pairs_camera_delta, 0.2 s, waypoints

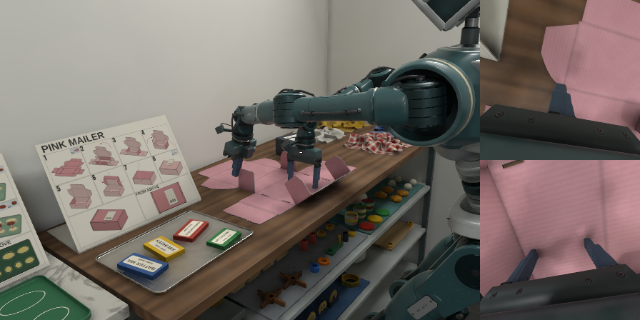R 213 74 1456, -3 97 25, -74 -18 65, 90. L -14 42 1445, -15 87 48, 66 -27 70, 0. Base. Camera 1340, -4 -95 -32

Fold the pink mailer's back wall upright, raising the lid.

R: position x=+2 y=+12 z=+3 rotation rx=-0.3 ry=-0.1 rz=-0.2 grip=+1 | L: position x=+6 y=+25 z=+4 rotation rx=+0.1 ry=-0.1 rz=+0.1 grip=+1
